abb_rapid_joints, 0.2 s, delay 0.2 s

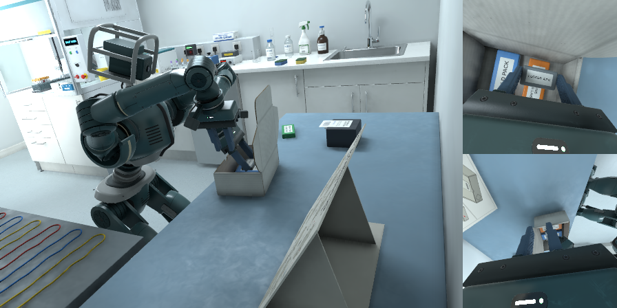R joints 130 42 -121 58 -46 100 -78, 528 -319 228, -1 31 -95, -100 -6 -1, 25. L joints 113 -6 -104 81 83 -78 92, 504 -106 84, 53 3 -85, 6 -100 0, 69. Torso joints 243. Base. Camera 898 -1090 546, -39 84 -37, 92 36 -15
T_ROB_R: MoveAbsJ [130.3,41.7,-120.9,58.3,-46.4,99.9,-78.1], vmax, fine, tool0;
T_ROB_R: g_MoveTo 25.4;
T_ROB_L: MoveAbsJ [113.0,-6.2,-104.3,81.2,83.1,-77.6,92.2], vmax, fine, tool0;
T_ROB_L: g_MoveTo 69.1;
Set_torso [243.1];
Set_base [0.0,0.0,0.0];

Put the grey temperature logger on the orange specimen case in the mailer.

T_ROB_L: MoveAbsJ [109.5,-6.8,-107.7,82.5,79.5,-74.6,95.7], vmax, fine, tool0;
T_ROB_L: g_MoveTo 82.1;
Set_base [0.0,0.1,0.0];
